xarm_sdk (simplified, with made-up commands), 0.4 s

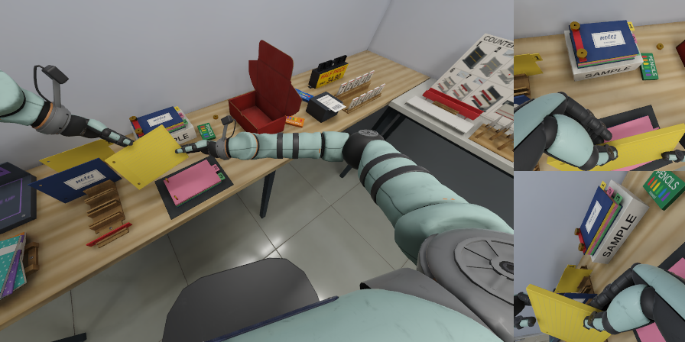R 512 100 164, -17 97 20, 71 26 -66, 2, tips 10 31 106, 17 44 106, 4 47 105. L 520 209 213, -25 -78 -57, -64 -30 70, 9, tips 12 -27 105, 16 -47 106, 3 -50 106. Base. Camera 141 -20 545, 54 -17 -82, -25 -97 4
right.set_servo_cartesian([512.1, 99.8, 164.4, -73.0, -46.6, -2.7])
right.set_gripper_position(21)
right.move_thumb(10.1, 30.9, 105.5)
right.move_index(16.7, 43.7, 105.8)
right.move_middle(3.5, 47.3, 104.7)
left.set_servo_cartesian([520.2, 209.2, 212.5, 129.0, -25.2, -36.9])
left.set_gripper_position(91)
left.move_thumb(11.9, -27.1, 104.8)
left.move_index(16.4, -46.7, 105.8)
left.move_middle(3.5, -50.1, 105.6)
base.move(0.0, 0.0, 0.0)

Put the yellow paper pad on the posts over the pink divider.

right.set_servo_cartesian([511.8, 91.6, 158.1, -75.3, -42.6, -1.1])
right.set_gripper_position(0)
right.move_thumb(15.9, 53.0, 97.5)
right.move_index(16.6, 34.2, 101.3)
right.move_middle(3.7, 44.3, 103.0)
left.set_servo_cartesian([503.7, 240.6, 207.6, 128.8, -25.2, -36.3])
left.set_gripper_position(210)
left.move_thumb(12.9, -22.1, 104.8)
left.move_index(17.4, -55.7, 105.8)
left.move_middle(3.5, -55.1, 105.3)
